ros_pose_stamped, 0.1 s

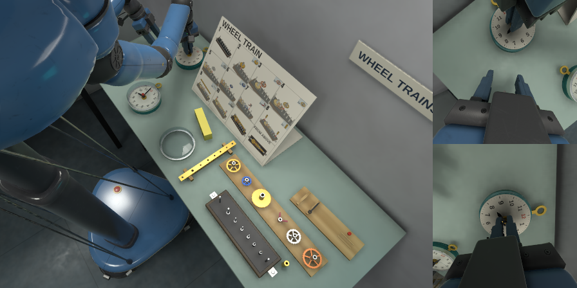R 635 -112 52, 1 0 -100, 78 -62 0, 11. L 612 22 83, 7 -40 -91, -98 -17 0, 50. Base. Camera -202 -582 955, 44 18 -88, 36 -93 -1
right_pose: {position: {x: 0.6348, y: -0.1123, z: 0.0523}, orientation: {x: 0.901, y: 0.433, z: 0.002, w: 0.002}}
right_gripper: {position: 0.0110}
left_pose: {position: {x: 0.6119, y: 0.0220, z: 0.0834}, orientation: {x: 0.749, y: -0.629, z: 0.160, w: 0.134}}
left_gripper: {position: 0.0497}
base: {forward: 0.0000, left: 0.0000, turn_left: 0.000}

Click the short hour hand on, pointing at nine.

right_pose: {position: {x: 0.6343, y: -0.1135, z: 0.0519}, orientation: {x: 0.901, y: 0.433, z: 0.002, w: 0.001}}
right_gripper: {position: 0.0001}
left_pose: {position: {x: 0.6119, y: 0.0222, z: 0.0834}, orientation: {x: 0.749, y: -0.629, z: 0.160, w: 0.134}}
base: {forward: 0.0002, left: 0.0001, turn_left: 0.000}
